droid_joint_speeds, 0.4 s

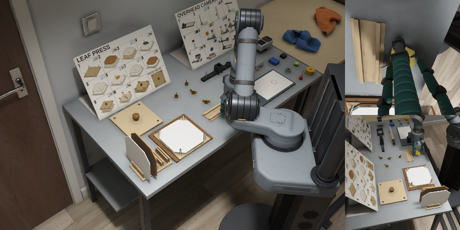R joints 11 79 36 134 -5 13 -9, 210 -300 826, -1 1 -100, -99 -14 0, 65. Torso joints 756. Base. Camera 376 953 2057, 6 -70 -71, -100 -9 1

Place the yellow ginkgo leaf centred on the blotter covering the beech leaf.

[0.01, -0.02, -0.11, 0.03, -0.01, 0.10, -0.03, 0.49, 0.000, 0.000, 0.000, 0.000]
